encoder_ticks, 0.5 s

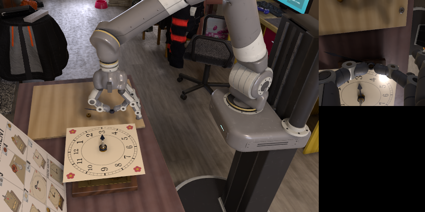R joints -26 22 -36 110 -2 63 149, 541 -34 978, -4 0 -100, -100 7 4, 10, tips 0 -19 158, 30 95 176, 0 14 160, -30 95 176. Torso joints 735. Base. Camera 568 834 1640, -18 -79 -59, -98 17 7
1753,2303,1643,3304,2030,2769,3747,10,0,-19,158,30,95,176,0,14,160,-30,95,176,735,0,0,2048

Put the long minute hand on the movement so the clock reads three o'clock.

1663,2323,1702,3217,1990,2831,3741,0,0,-15,156,30,95,176,0,8,157,-30,95,176,735,0,0,2048
